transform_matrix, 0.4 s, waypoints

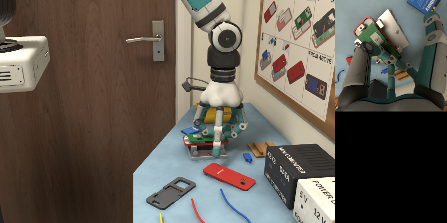R 596 -122 38, 0 0 -100, 99 -12 0, 22, tips 0 -19 133, 97 -32 140, 11 15 133, -11 15 133, -98 -32 140. Camera 301 -857 400, 20 91 -35, 98 -21 -1
matrix: 0.125 0.992 0.001 0.596 0.992 -0.125 0.002 -0.122 0.002 0.001 -1.000 0.038; gripper: 0.022; thumb: 0.000 -0.019 0.133; index: 0.097 -0.032 0.140; middle: 0.011 0.015 0.133; ring: -0.011 0.015 0.133; little: -0.098 -0.032 0.140

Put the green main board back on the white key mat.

matrix: 0.125 0.992 0.002 0.594 0.992 -0.125 0.002 -0.122 0.003 0.002 -1.000 0.033; gripper: 0.007; thumb: 0.000 -0.016 0.131; index: 0.097 -0.032 0.141; middle: 0.012 0.013 0.132; ring: -0.011 0.011 0.131
